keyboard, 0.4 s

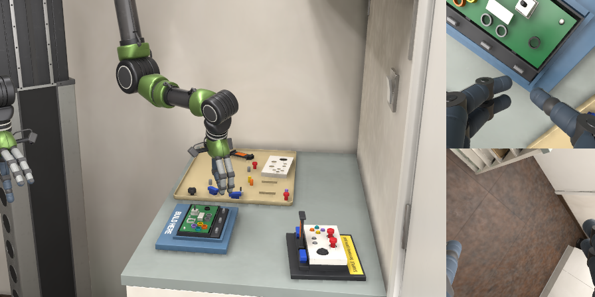R -492 531 1268, 37 82 -45, 52 -58 -63, 126, tips 0 -75 146, 12 74 147, -12 74 147. L 2 609 1461, 15 97 -20, -32 24 92, 19, tips 0 19 145, 12 -18 146, -12 -17 146. Base. Camera 1534, 0 32 95, 100 0 0

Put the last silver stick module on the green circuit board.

L> d36 f6 w43 k3 q29
